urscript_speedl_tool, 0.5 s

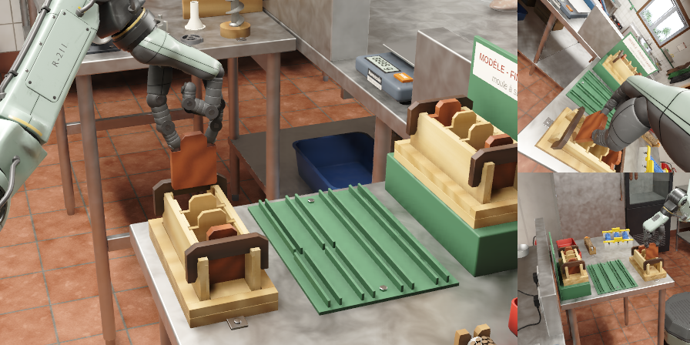R -99 511 1132, 6 98 -16, 94 0 33, 20, tips 20 30 149, 20 83 150, 8 54 76, -13 52 68. Base. Camera 694, 0 45 89, 100 0 0

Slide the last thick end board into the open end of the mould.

speedl(in_tool([0.002, 0.000, 0.012, -0.01, 0.01, 0.02]), a=5)
rq_move(245)
set_thumb([0.000, 0.000, 0.000])
set_index([0.000, 0.000, 0.000])
set_middle([0.000, 0.000, 0.000])
set_ring([0.000, 0.000, 0.000])
set_base([0.000, 0.000, 0.000])
